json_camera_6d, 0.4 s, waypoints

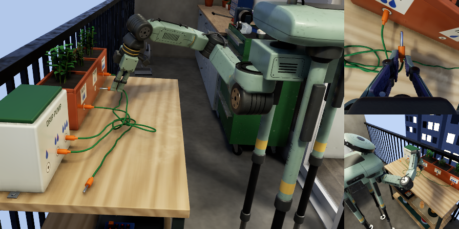R -209 -110 1229, -40 76 51, -29 -64 71, 13. Base. Camera 539, 7 -91 -41
{"arm": {"position": [-0.209, -0.110, 1.229], "rotation": [-0.868, -0.142, -0.476, -0.287, -0.638, 0.714], "gripper": 0.013}, "base": [0.000, 0.000, 0.000]}

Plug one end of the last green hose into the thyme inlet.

{"arm": {"position": [-0.245, -0.119, 1.375], "rotation": [-0.962, -0.205, -0.180, 0.007, -0.679, 0.734], "gripper": 0.000}, "base": [0.000, 0.000, 0.000]}
